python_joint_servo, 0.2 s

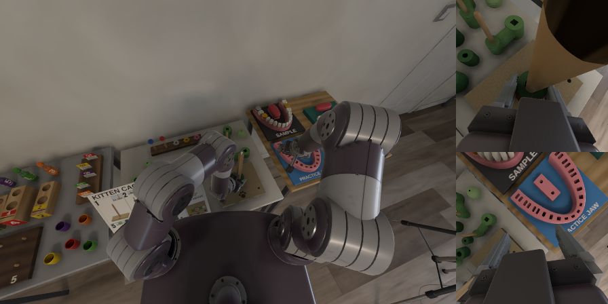R joints 20 -8 64 99 -34 0 34, 411 -321 236, 40 -15 -90, -35 -94 0, 94. L joints -42 47 47 94 2 -52 -1, 378 -88 75, 53 -44 -73, -65 -76 -2, 57. Torso joints 745. Base. Head -4 57. Camera 11 -7 888, 55 -4 -84, -7 -100 0
right.servo_j([0.357, -0.137, 1.109, 1.719, -0.600, 0.006, 0.599])
right.gripper.move(0.094)
left.servo_j([-0.728, 0.817, 0.825, 1.644, 0.031, -0.903, -0.017])
left.gripper.move(0.057)
torso.move(0.745)
base.move(0.000, 0.000, 0.000)
head.move(-0.074, 0.990)

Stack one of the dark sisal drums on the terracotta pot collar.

left.servo_j([-0.729, 0.817, 0.822, 1.643, 0.032, -0.899, -0.017])
left.gripper.move(0.078)
